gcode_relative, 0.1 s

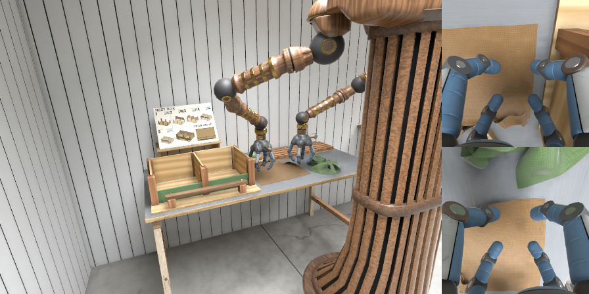R 549 12 84, 0 0 -100, -69 72 0, 72, tips 0 -46 179, 46 0 179, 0 46 179, -46 0 179. L 549 303 90, 1 0 -100, -69 72 0, 71, tips 0 46 179, 45 0 179, 0 -45 179, -46 0 179. Base. Camera -762 952 683, 92 -27 -30, -30 -95 -7

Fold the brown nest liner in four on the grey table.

T1 G91 G1 X-5.9 Y-0.4 Z-4.2 A0.0 B0.0 C0.0 S72.1
T2 G91 G1 X-9.9 Y0.3 Z-4.2 A0.0 B0.0 C0.0 S71.0
